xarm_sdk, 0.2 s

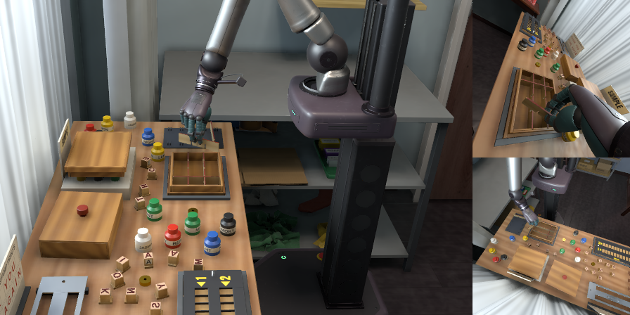R 421 34 892, 3 6 -100, 45 89 6, 0, tips 15 41 124, 23 54 125, 6 54 125, -10 42 56, -22 42 51. Base. Camera 465 1538 1693, -9 -86 -50, -100 8 5
arm.set_servo_cartesian([420.7, 33.5, 892.0, 176.4, 0.2, 153.1])
arm.set_gripper_position(0)
arm.move_thumb(15.0, 40.9, 124.2)
arm.move_index(23.5, 54.0, 125.0)
arm.move_middle(5.5, 53.6, 125.0)
arm.move_ring(-9.8, 42.1, 56.2)
arm.move_little(-21.6, 41.6, 50.9)
base.move(0.0, 0.0, 0.0)

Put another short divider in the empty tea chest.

arm.set_servo_cartesian([424.0, 72.0, 892.5, 175.9, 0.2, 167.1])
arm.move_thumb(17.0, 57.2, 118.0)
arm.move_index(21.6, 46.3, 121.6)
arm.move_middle(5.2, 45.2, 120.7)
arm.move_ring(-10.3, 41.6, 56.7)
arm.move_little(-21.2, 41.6, 50.8)
base.move(-0.1, 0.0, 0.0)
